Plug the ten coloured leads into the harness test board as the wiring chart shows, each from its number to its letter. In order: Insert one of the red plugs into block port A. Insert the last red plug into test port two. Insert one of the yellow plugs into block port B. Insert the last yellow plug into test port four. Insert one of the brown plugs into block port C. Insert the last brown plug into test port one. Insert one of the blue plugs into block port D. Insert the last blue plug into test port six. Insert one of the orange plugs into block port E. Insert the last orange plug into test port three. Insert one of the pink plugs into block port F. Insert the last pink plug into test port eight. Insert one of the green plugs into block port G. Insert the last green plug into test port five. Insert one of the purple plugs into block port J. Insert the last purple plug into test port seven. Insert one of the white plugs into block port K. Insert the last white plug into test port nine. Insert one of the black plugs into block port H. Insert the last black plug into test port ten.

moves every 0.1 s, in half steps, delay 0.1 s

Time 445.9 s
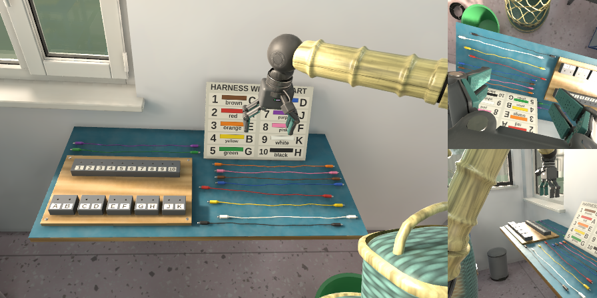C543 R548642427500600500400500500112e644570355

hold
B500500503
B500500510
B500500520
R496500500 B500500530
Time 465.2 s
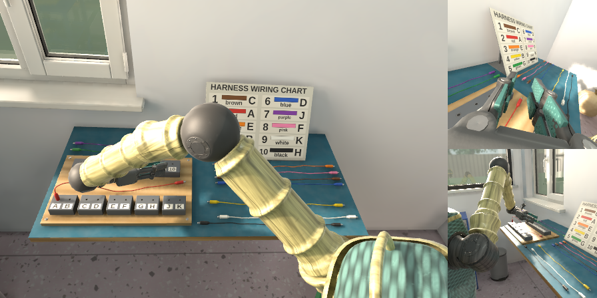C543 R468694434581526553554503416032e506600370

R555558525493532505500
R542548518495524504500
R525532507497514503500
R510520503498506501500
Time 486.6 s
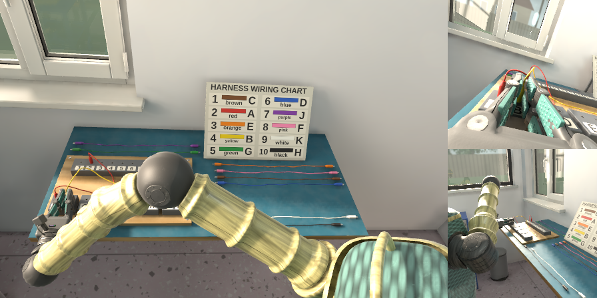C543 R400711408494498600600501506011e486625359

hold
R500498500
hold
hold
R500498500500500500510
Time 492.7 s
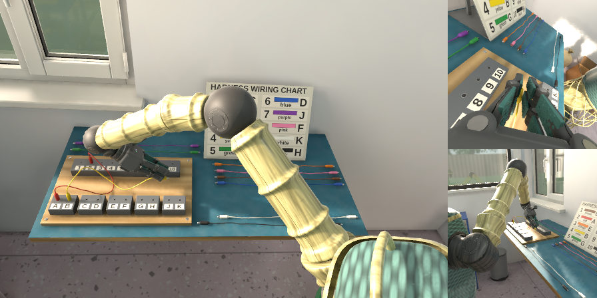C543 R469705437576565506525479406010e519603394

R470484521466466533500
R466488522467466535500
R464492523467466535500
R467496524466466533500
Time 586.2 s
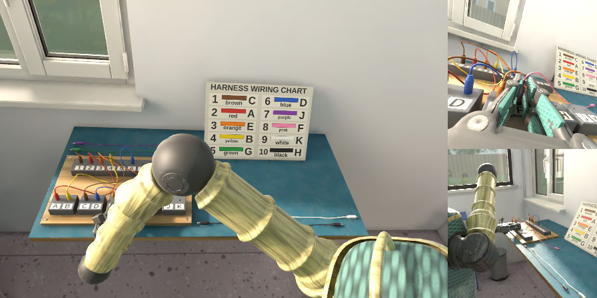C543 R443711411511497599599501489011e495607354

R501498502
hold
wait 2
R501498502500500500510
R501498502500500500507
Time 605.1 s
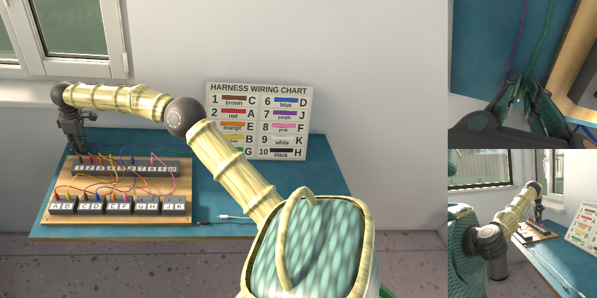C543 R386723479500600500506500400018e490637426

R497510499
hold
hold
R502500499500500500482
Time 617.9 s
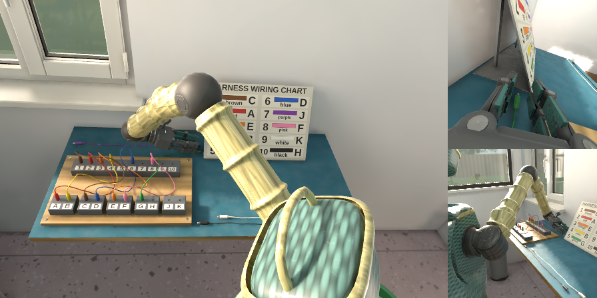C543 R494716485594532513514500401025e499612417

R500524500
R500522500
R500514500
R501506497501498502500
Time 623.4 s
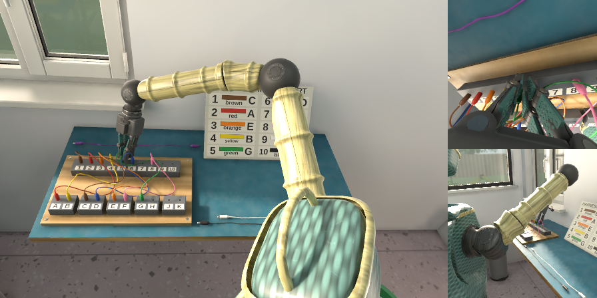C543 R435711461485594470588499453010e554616450

R500518500
R500522500e495508504
R500524500e495508504
R500500500500500500500
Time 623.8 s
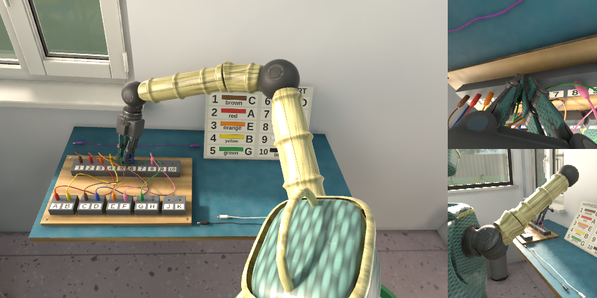C543 R435712461484594469588499453010e554617451

R500500500501500497500
hold
R499500498502500499500
hold
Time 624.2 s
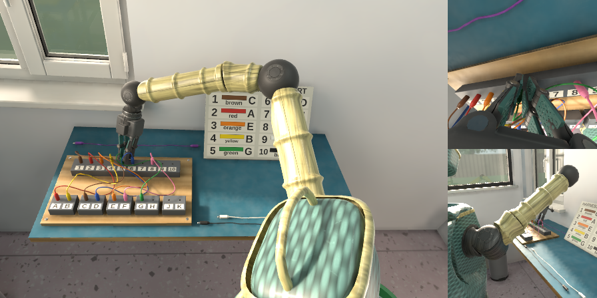C543 R435712461485594469588499453010e554617451

hold
hold
R499500498502500499500
hold
R499498498
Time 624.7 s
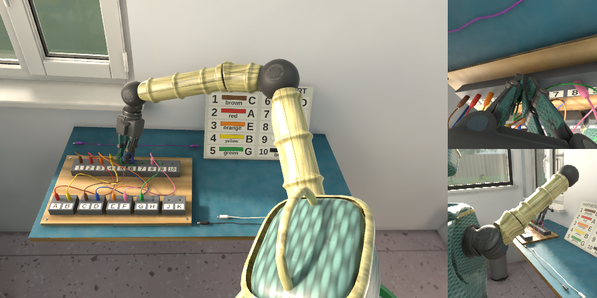C543 R435712461485594470588499453010e554616451

hold
R500496500
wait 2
R500496500500500500510
R499496498500500500507
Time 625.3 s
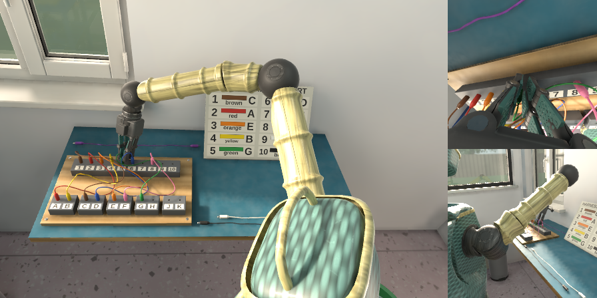C543 R435712461485594470588499453010e554616451

hold
hold
R500500500
R503492503
R504482505
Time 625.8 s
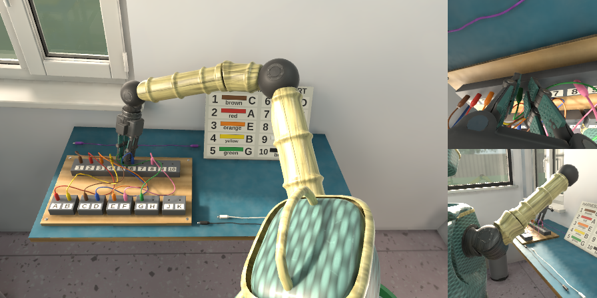C543 R435712461485594470588499453018e554616451

R500464506
R495450509
R483440516501504497500
R469440525503510497514
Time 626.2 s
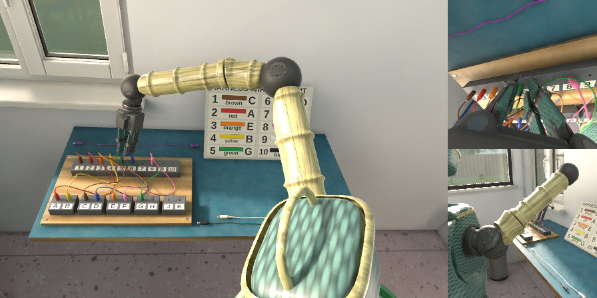C543 R435705462485594470588499453018e555614450

R451448533504520494500
R435460537508528493500
R420480543510536492500
R412500544511544489500
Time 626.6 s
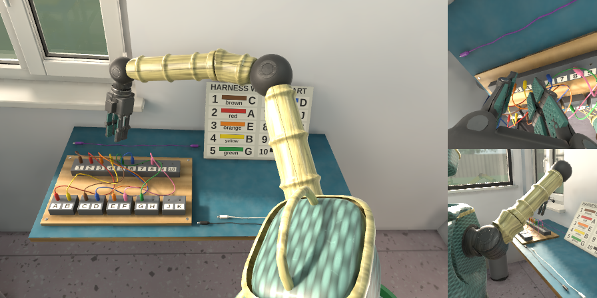C543 R425693469485596475581497441031e544610444

R410522545514552486500
R411538542516556485500e381528457
R414552539516558487500
R422564536516556487500
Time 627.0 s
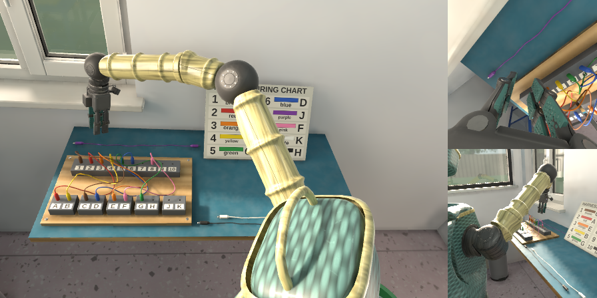C543 R406696479488599489554497416031e520614435

R428572531516552487500
R437572526515546490500
R452560520511536491500
R467546515509526494500
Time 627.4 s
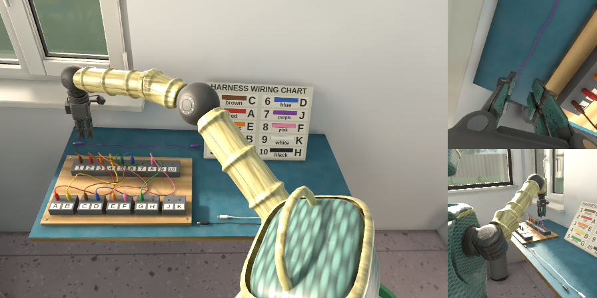C543 R391710485496600502519503402031e496628427

R480534510506514498500
R491522504504506498500
hold
hold
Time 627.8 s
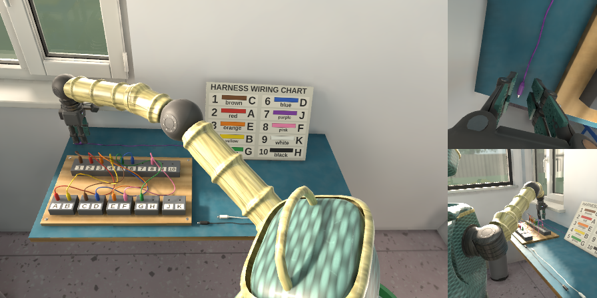C543 R386718488500600506506506400032e488638424

hold
hold
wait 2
R502500499
hold
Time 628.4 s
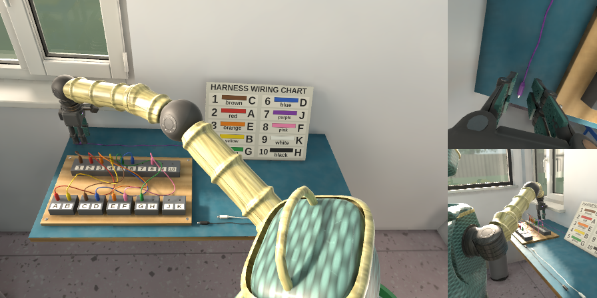C543 R385718488500600507506507400032e488638424

hold
R500500500500500500486
R500506500
R500514500
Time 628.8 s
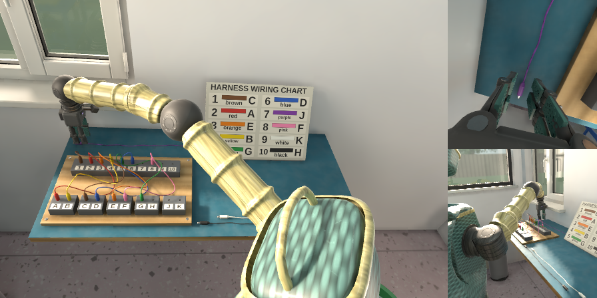C543 R386718488500600507506507400031e488638424

R498522501
R497526499501500502500
R497520499
R500512500
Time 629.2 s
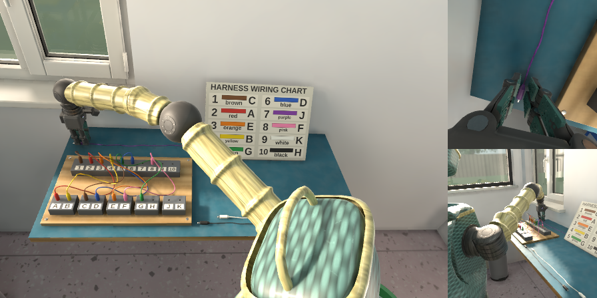C543 R385723488499600507506507400018e487639424

hold
hold
R502500499500500500482
hold
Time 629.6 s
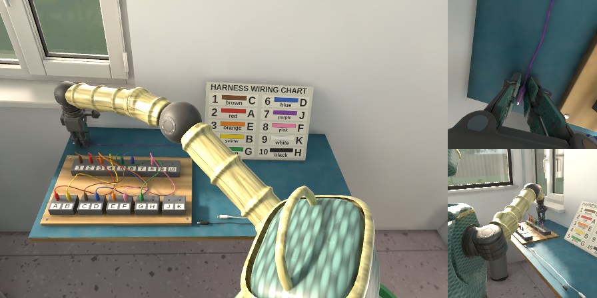C543 R385724488499600507506507400017e487640424

hold
hold
hold
hold
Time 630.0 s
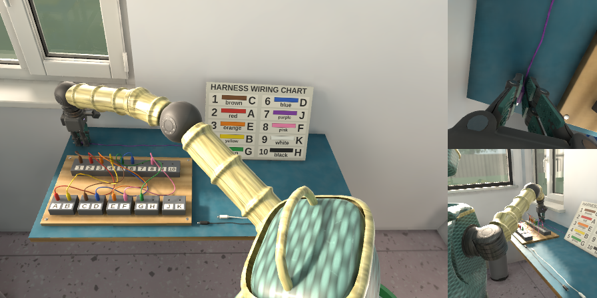C543 R386725488499600507506507400011e487640424

R499492498
R504484498501500497500
R514470497503498497500
R526458496506494493500
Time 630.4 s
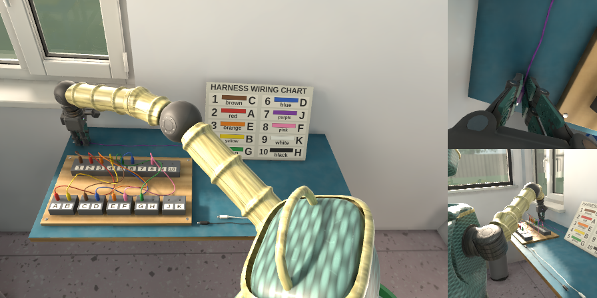C543 R386723488500600507506507400011e487639424

R543440494508492488500
R555430491510490483500
R567422490515486479500e533416476
R580416489516484476500
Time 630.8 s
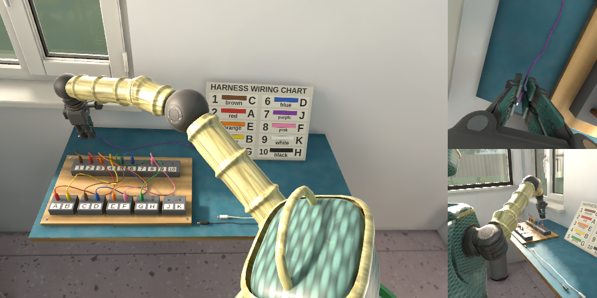C543 R394712487506599513513512402011e492626421

R588418488517484474500
R591426485517484474500
R593440484518484471500
R597452484518484471500
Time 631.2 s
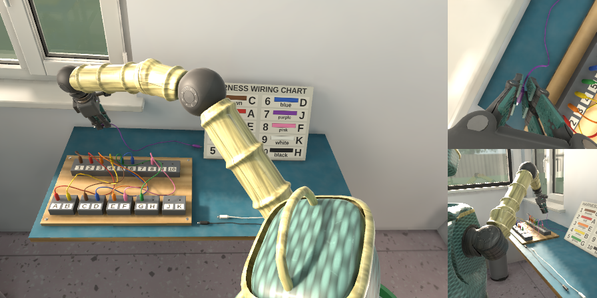C543 R413695485520594528527522406011e502605413

R604468484519484473500
R607478481517484474500e540432449
R608486478517484474500e535438447
R606492474519484473500e529444439
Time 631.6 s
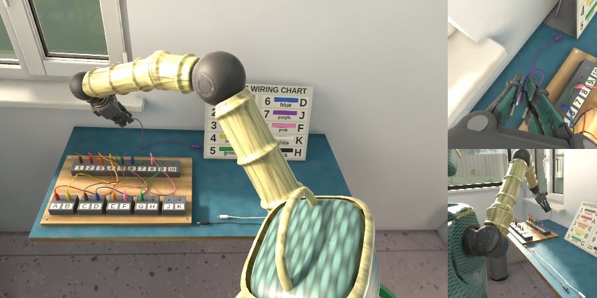C543 R435687482533584544543528414011e511588402

R605494466519484473500
R601494457517484474500
R596494444517484474500
R588494434519484473500e500462405
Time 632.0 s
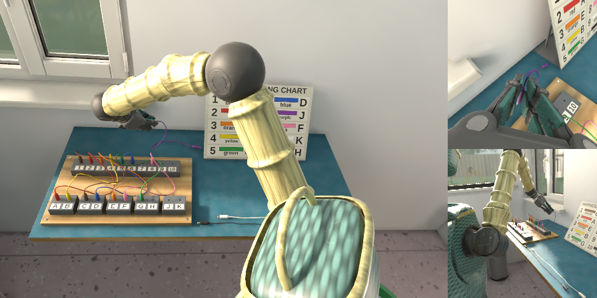C543 R457686475540570559559530425011e517576387

R575496420519484473500
R563496410517486474500
R548496399517486474500e479488390
R533498390519486473500e497490430
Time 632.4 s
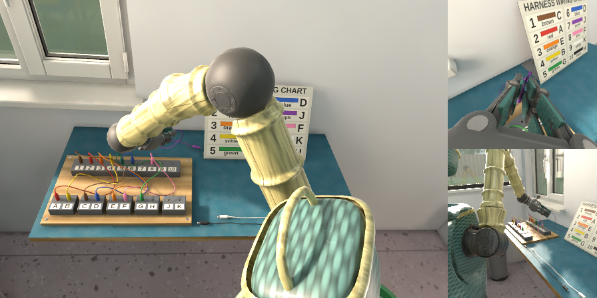C543 R474685459544553573573527437011e516569364

R518500385519484473500e516490487
R507500383517484474500e512494508
R500504382517486474500e499502524
R495508381519486473500e480516525
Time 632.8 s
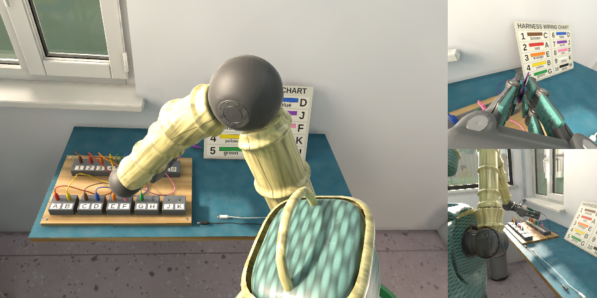C543 R479684435542533584584520450011e518567356

R495526396519484473500e454530525
R496542415518484475500e425544502
R494556438517486478500e412556512
R492562460514488481500e412564516
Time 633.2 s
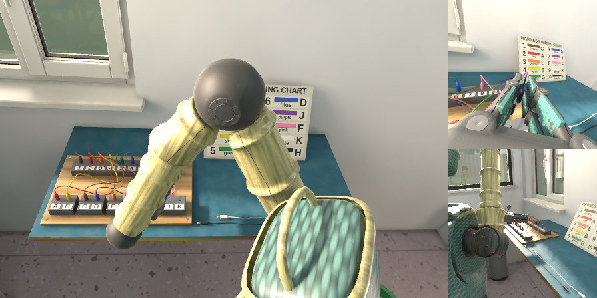C543 R479689413535514593593509463011e510572359

R494562491511492485500e421562508
R497554510508494488500e434556501
R496536517503496492500
R498522522501496497500
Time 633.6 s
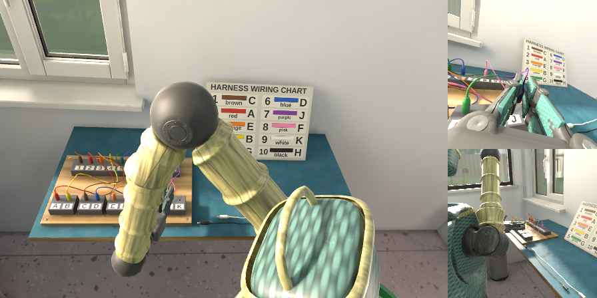C543 R478702409530501595595501470011e493585361

R499510520500498500500
R499504513
hold
R501498502
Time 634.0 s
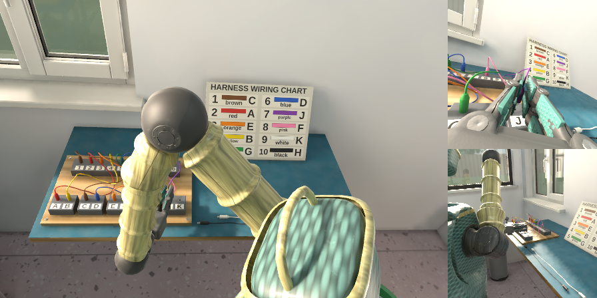C543 R477705413529500596596500471011e490588363

hold
hold
R499502498
R500506500502500499500
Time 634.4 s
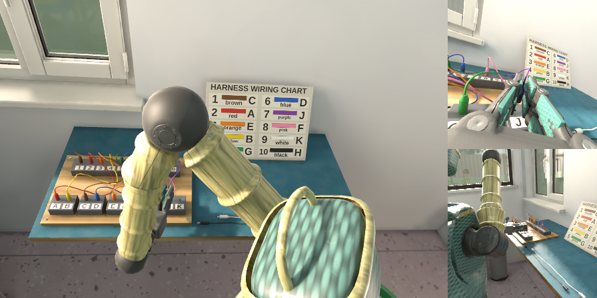C543 R477704413528500596596500472011e490587363

R500508500
R500510500
R502512499503500501500
R503512501
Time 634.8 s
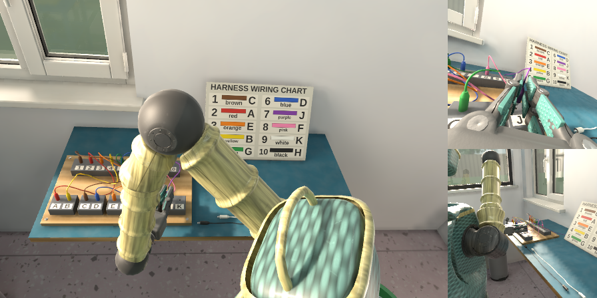C543 R477706413528499596596500472011e489589362

R500510500500500500500e493510509
R500510500
R500508500
R500510500
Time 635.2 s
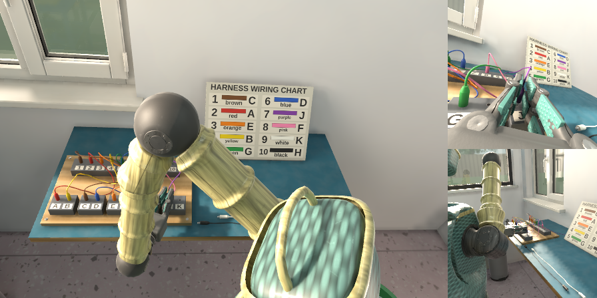C543 R478708413528499596596501472011e486591363

R501510502
R501512502
R501514502
R501516502
